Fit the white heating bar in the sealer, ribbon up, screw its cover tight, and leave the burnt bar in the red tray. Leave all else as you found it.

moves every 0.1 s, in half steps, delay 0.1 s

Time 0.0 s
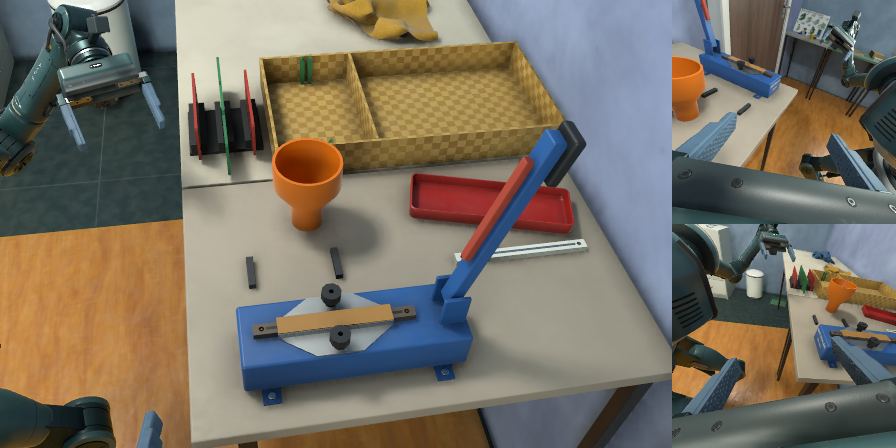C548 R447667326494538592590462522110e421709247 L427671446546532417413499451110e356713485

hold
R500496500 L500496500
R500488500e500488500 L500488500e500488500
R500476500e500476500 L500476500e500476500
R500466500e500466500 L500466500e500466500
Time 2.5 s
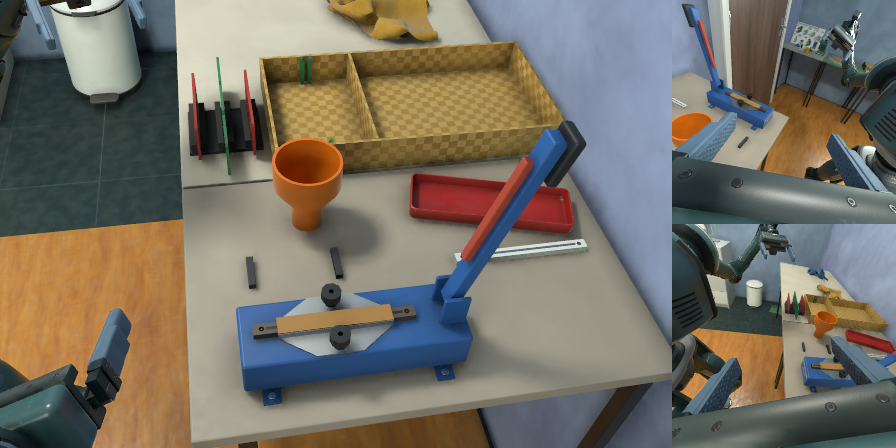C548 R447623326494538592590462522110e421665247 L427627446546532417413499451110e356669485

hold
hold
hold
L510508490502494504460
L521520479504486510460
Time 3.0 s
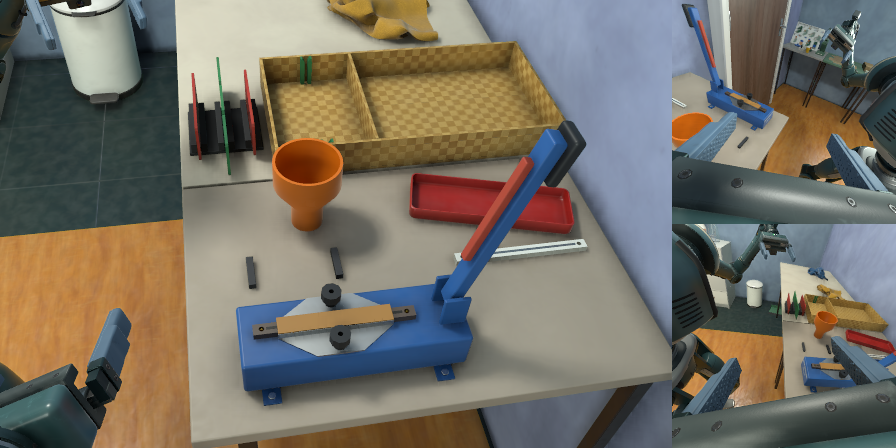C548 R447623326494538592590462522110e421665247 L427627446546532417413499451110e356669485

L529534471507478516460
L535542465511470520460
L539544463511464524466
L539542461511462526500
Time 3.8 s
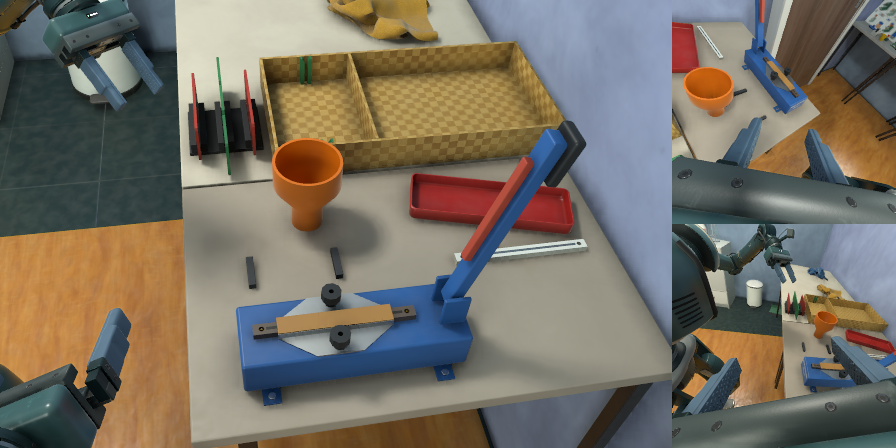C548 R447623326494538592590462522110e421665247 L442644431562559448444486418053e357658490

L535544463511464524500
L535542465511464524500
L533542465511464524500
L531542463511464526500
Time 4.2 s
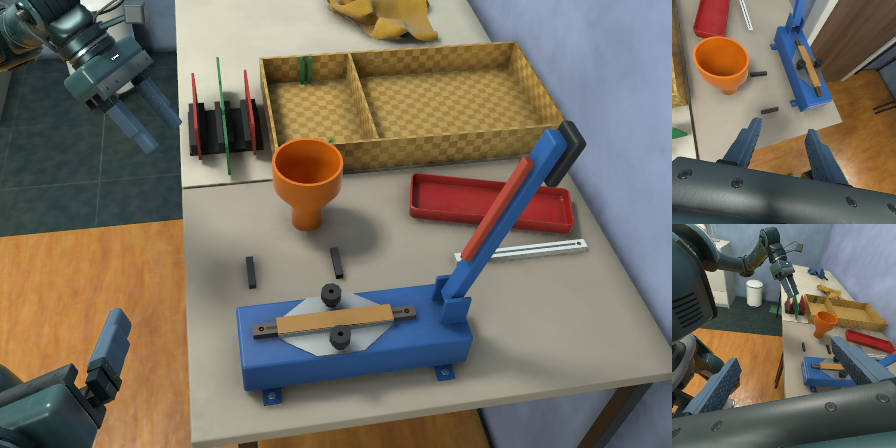C548 R447623326494538592590462522110e421665247 L450654423561574471472485405053e377657486

L529540463511464524500e594480453
L529540461513464525500e586462457
L527540463511464524500e578454455
L527540463509466522500e568456454
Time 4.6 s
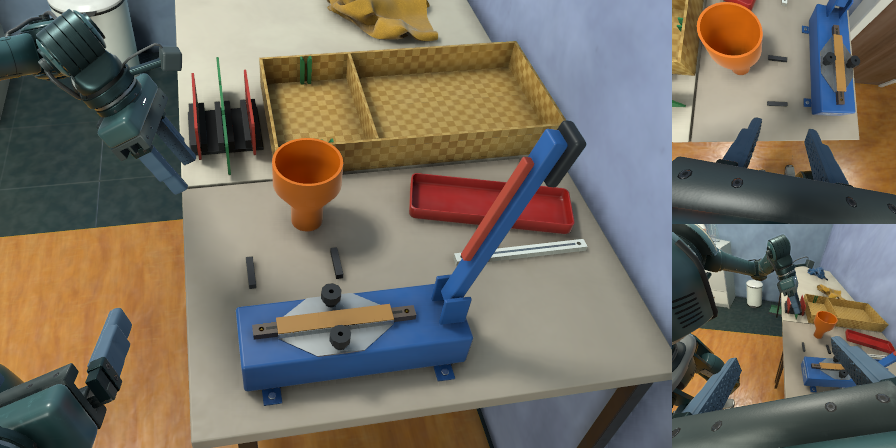C548 R447623326494538592590462522110e421665247 L456663415550586494501492400053e399653476

L521532471507474518500e549462464
L515520481506484512500e531468477
L506510490502492506500
hold
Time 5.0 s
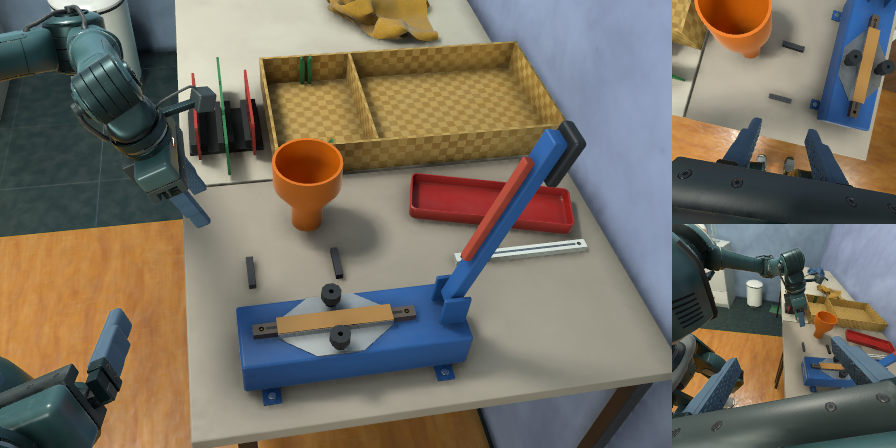C548 R447623326494538592590462522110e421665247 L461670409537592508522500402053e410644468

hold
hold
B502502496
B508506485
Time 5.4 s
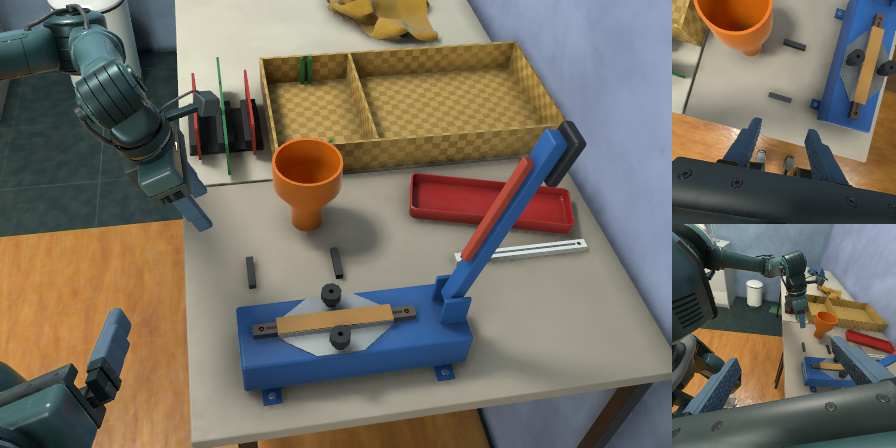C548 R447623326494538592590462522110e421665247 L461671409536593509523500403053e411644468

B517512470
B525518455
B532522443
B536525435
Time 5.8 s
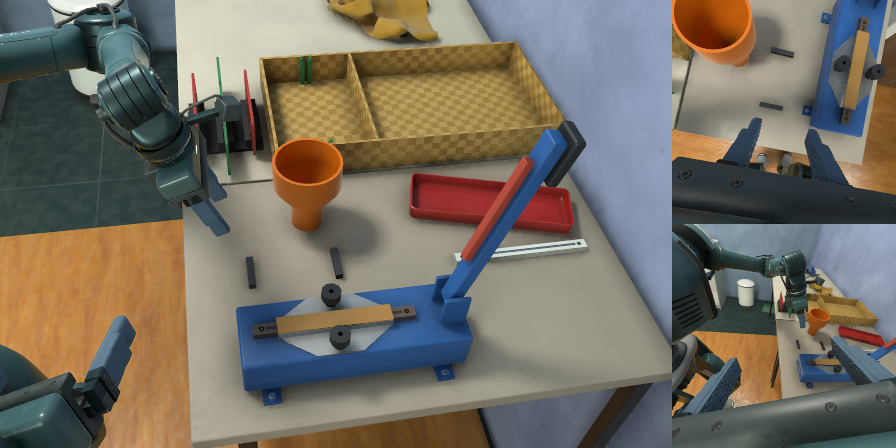C548 R449623325502538592591462514110e416665248 L470671406537593505515500401053e425644470

B538526432
B538526433
B535524439
B529520448
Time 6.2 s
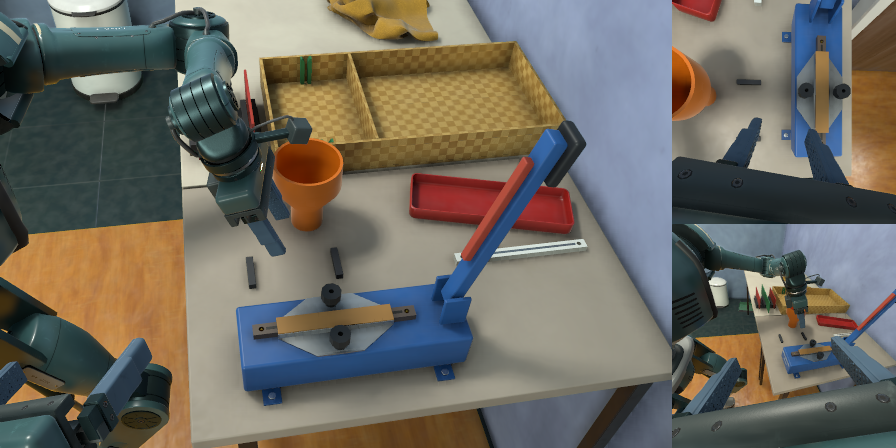C548 R453623322520538590592462495110e405665254 L491671397537593498494500400053e459644469

B522515459
L498498498 B514510474
B505504490
hold
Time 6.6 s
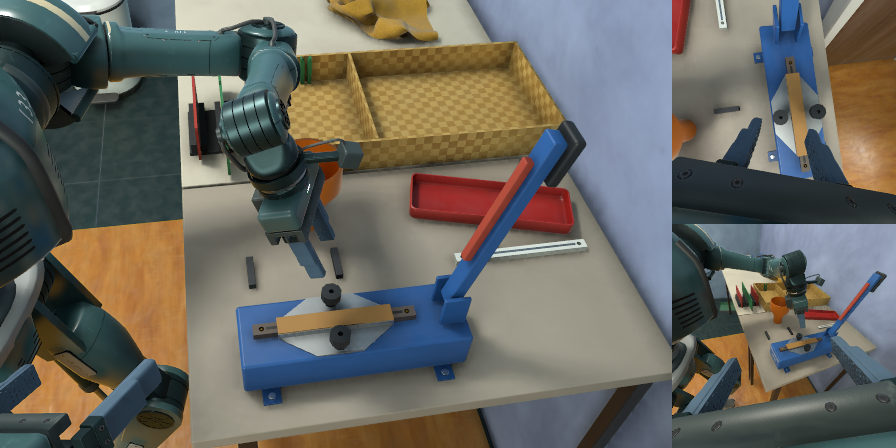C548 R456623320532538587591462483110e399665258 L503671389536593493481500402053e481644464

hold
hold
hold
hold
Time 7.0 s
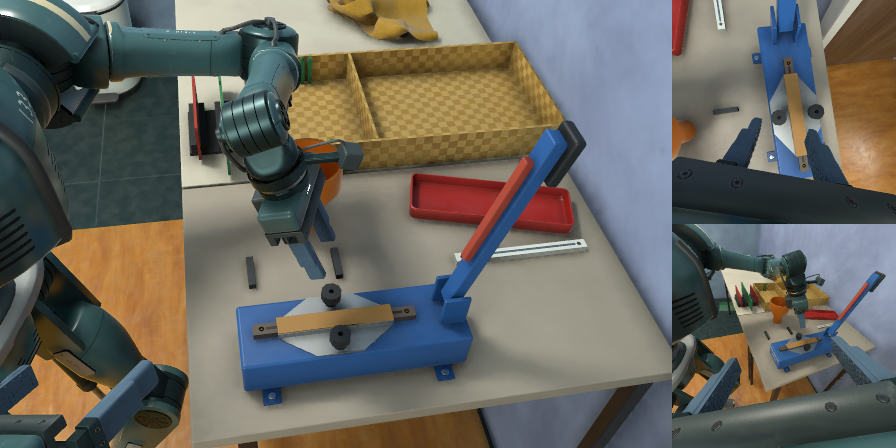C548 R455623320532538587591462483110e399665258 L503671389537593493481500402053e481644464

hold
L500502500504510500485e500486504
L502504500510522500500e502472508
L504506500516538501500
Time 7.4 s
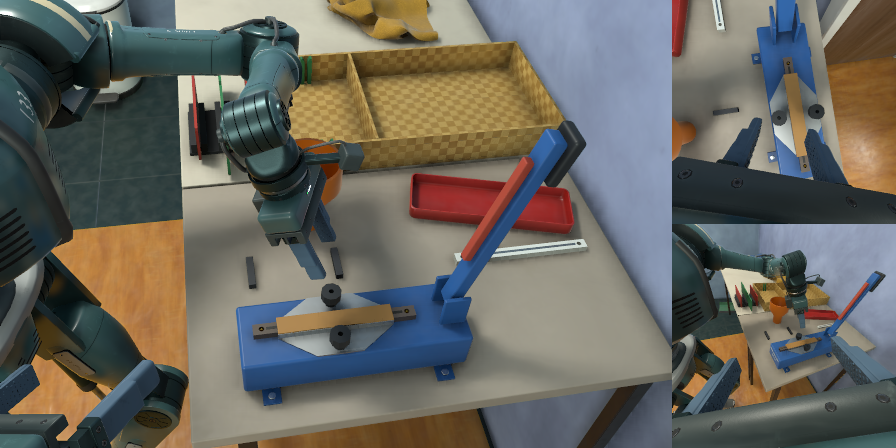C548 R456623320532538587591462483110e399665259 L503671389536593493478501402049e481643465

L502506500520552503500
L502504500522560503500
L502506500522562503500
L502506500520560503500
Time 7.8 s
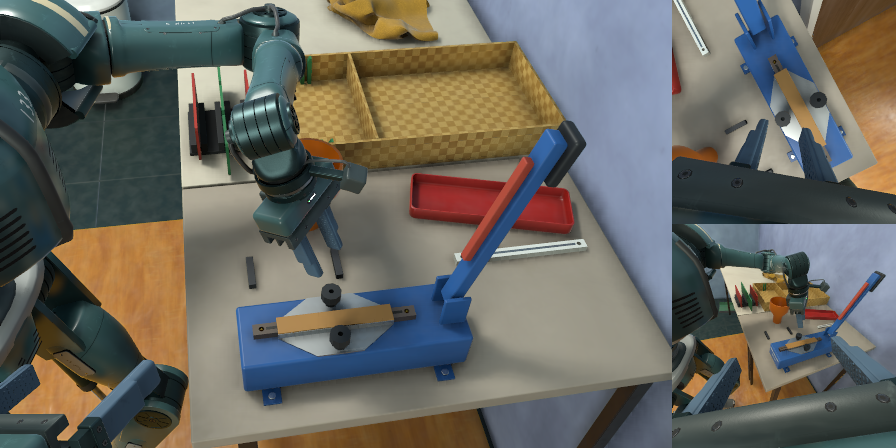C548 R456623320532538587591462483110e399665259 L503672389533594494445514418038e481639465

L500506500520560503500
L500506500520562503500
L502504500520562503500
L502504500518562503500
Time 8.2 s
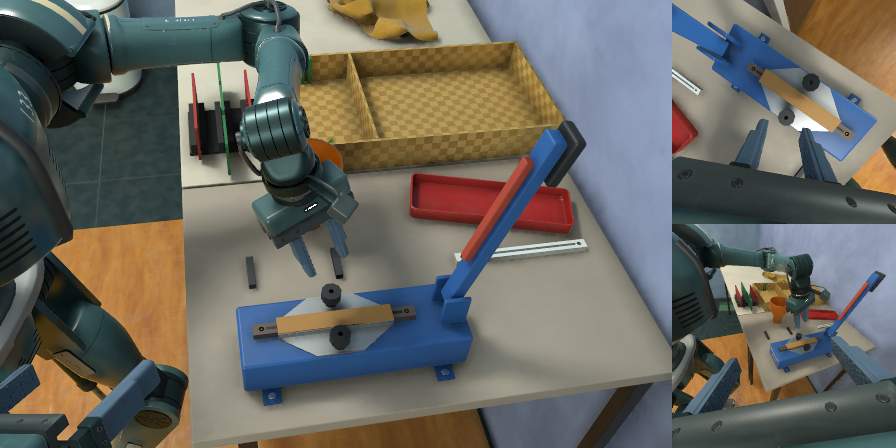C548 R456623320532538587591462483110e399665259 L504674389528596495414522454038e481637465

L500506500518562505500
L502506500516562505500
L502506500516564505500
L502506502514564503500
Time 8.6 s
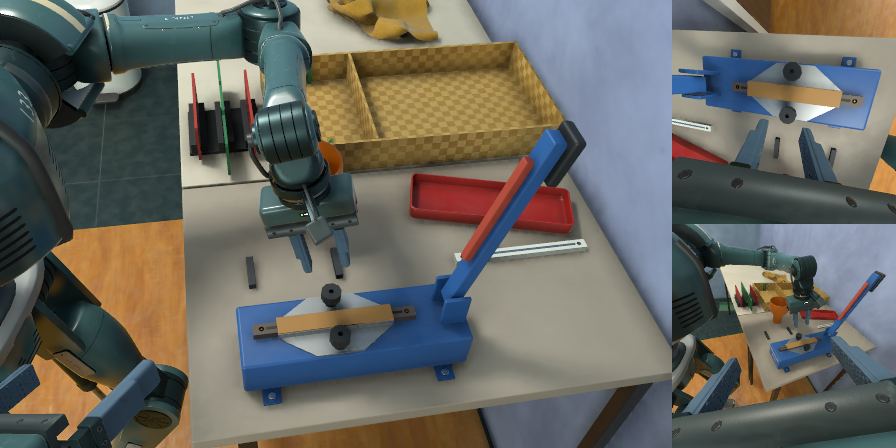C548 R456623320532538587591462483110e399665259 L504675389523597496403523502038e482635465

L500506500514562505500
L502504500514562505500
L502504500512564504500
L502506500512564504500
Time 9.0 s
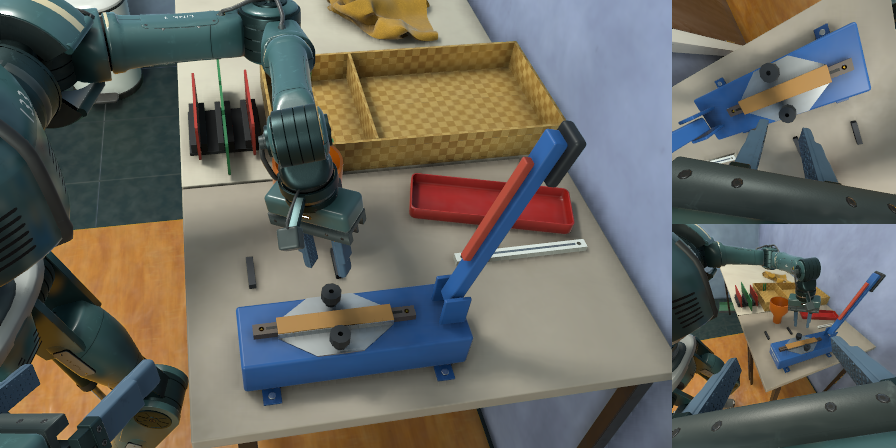C548 R456623320532538587591462483110e399665259 L504676390518598497415517550038e482634464

L502506500512564504500
L500506500510564504500
L502506500508564504500
L502506500508564504500
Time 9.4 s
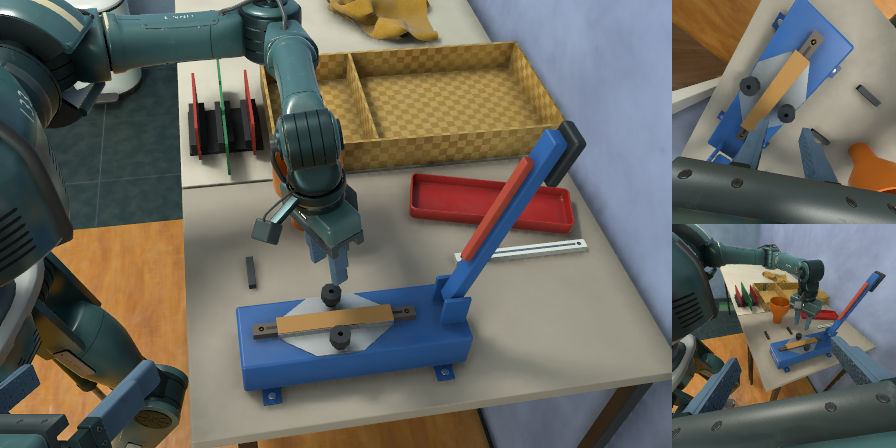C548 R456623320532538587591462483110e399665259 L505677390513599498448509585038e482634464

L500504500508564506500
L502504500508564506500
L502506500506564504500
L502506500504564506500
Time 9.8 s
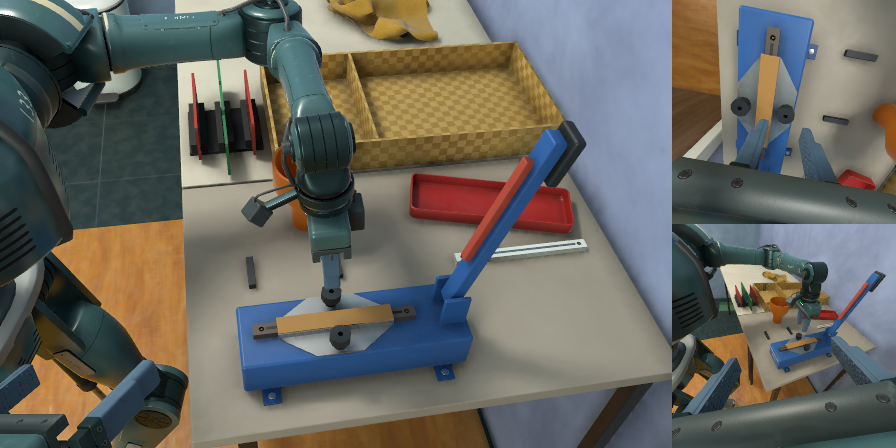C548 R456623320532538587591462483110e399665259 L505678390507600499495502600038e482633463

L502506502504564506500
L500506500504564506500
L500506500504560506500
L502504500502546504500
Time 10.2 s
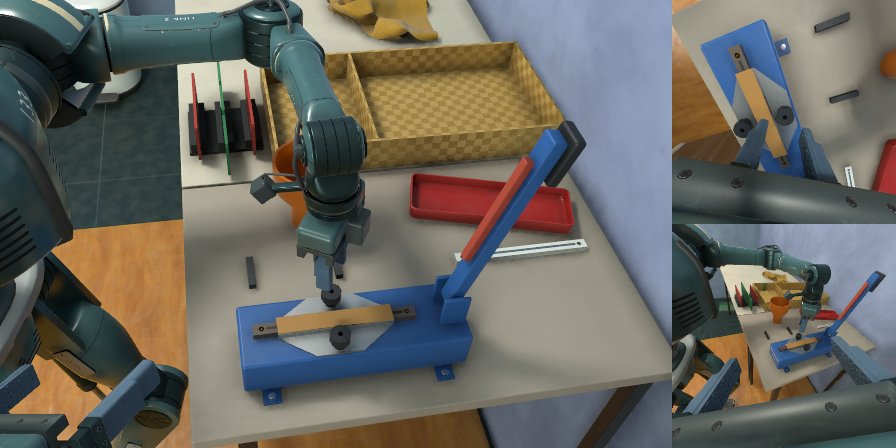C548 R456623320532538587591462483110e399665259 L505680390502600499542500591038e483634462

L504504500500532502500
L502502500500516502500
hold
hold
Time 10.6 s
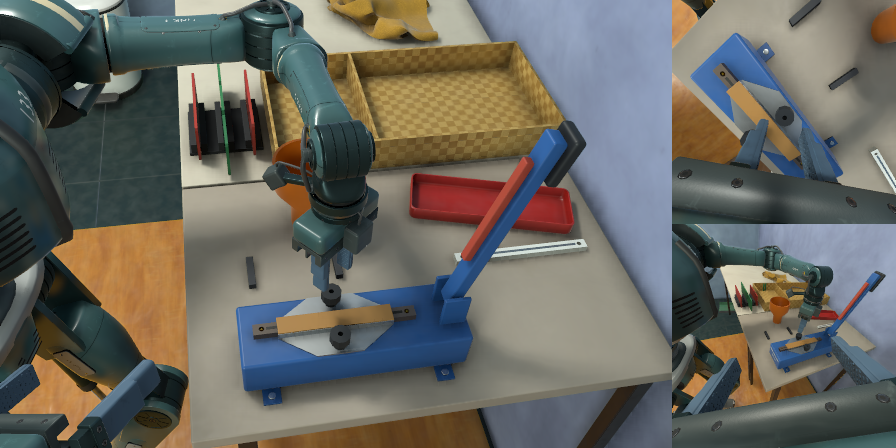C548 R456623320532538587591462483110e399665259 L506681390500600500564500577038e483634461

L500512500500504498500
L500524500500512498500
L500532502500520500500
L502534502500524500500
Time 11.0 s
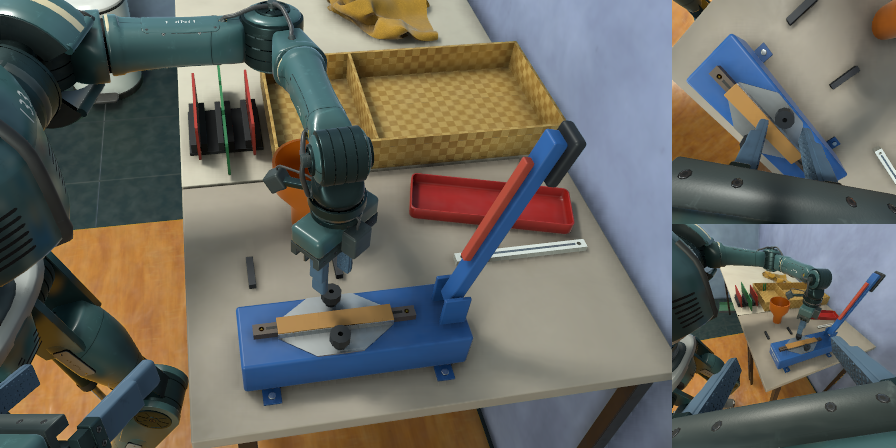C548 R456623320532538587591462483110e399665259 L506683390500600500567500574038e483635461

L500532500500526500500
L500526500500526500500
L500520500500522498500
L502516500500514498479
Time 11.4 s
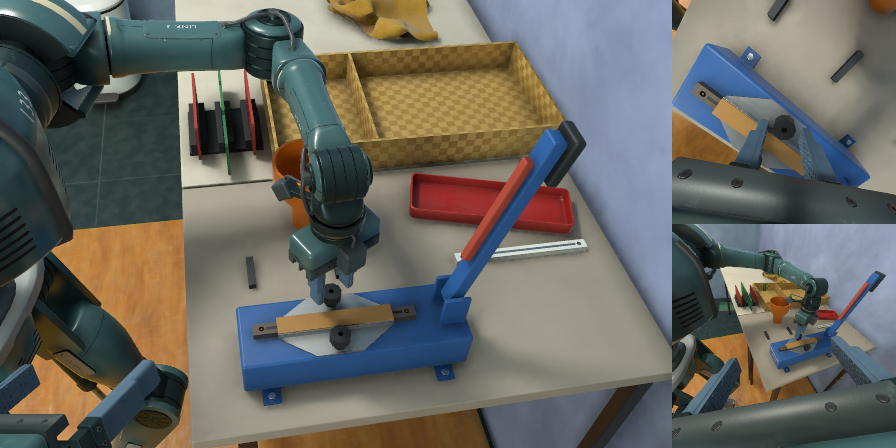C548 R456623320532538587591462483110e399665259 L506690390500600500580500559038e482638461

L500510500500508500500
L500504500
hold
hold
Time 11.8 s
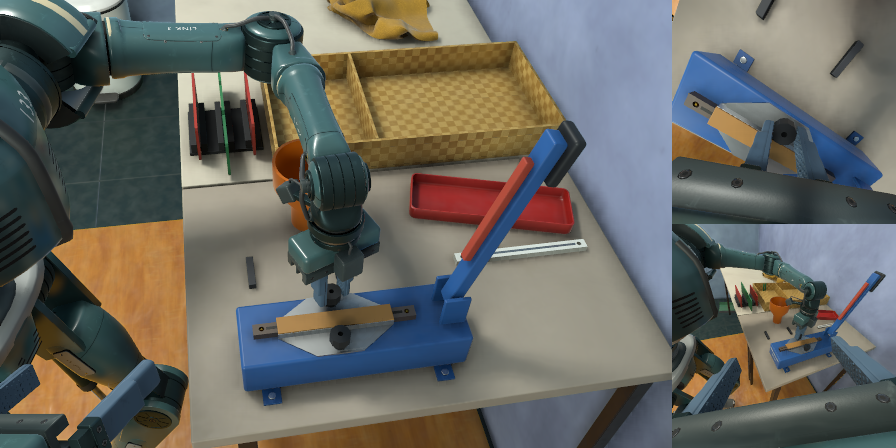C548 R455623320532538587591462483110e399665259 L506692390501600500585500553026e482639461

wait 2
L502500500500454500490
L502500500500408500500
L500500500500392500500
L500500500500392500500
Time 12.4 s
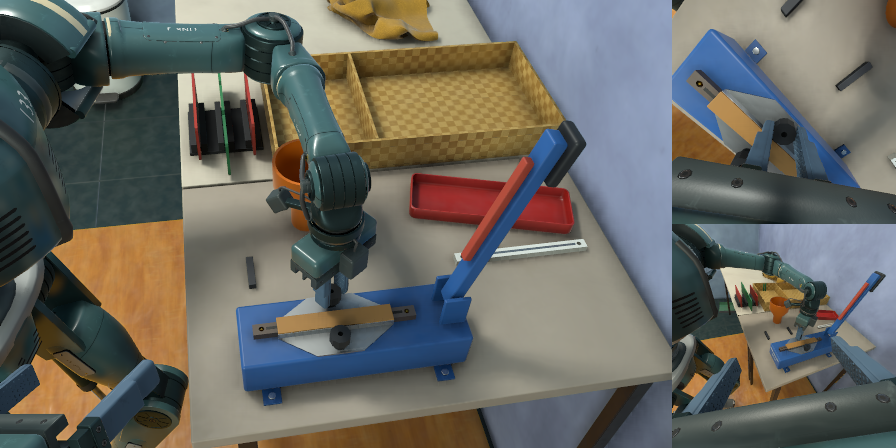C548 R455623320532538587591462483110e399665259 L506692390501600500562500579025e482640461

L500500500500392500500
L500500500500392500500
L500500500500392500500
L500500500500392500500
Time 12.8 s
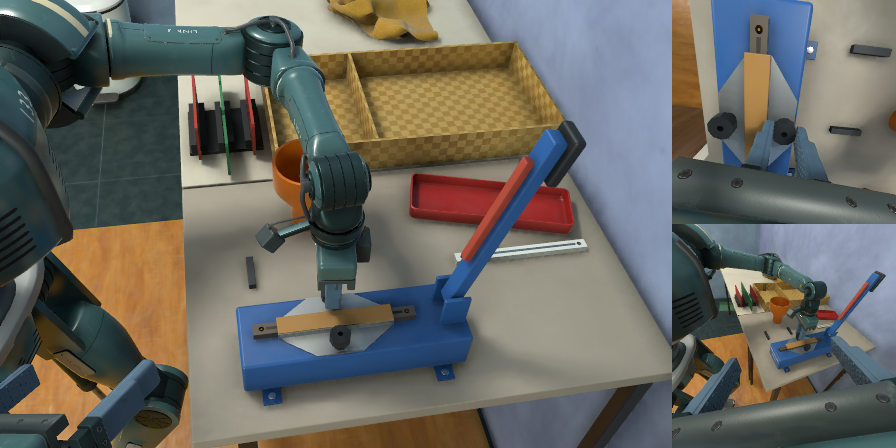C548 R456623320532538587591462483110e399665259 L506692390500600500484500599025e482641461

L500500498500392500500
L500500498500392500500
L500500498500394498500
L500500498500394498500
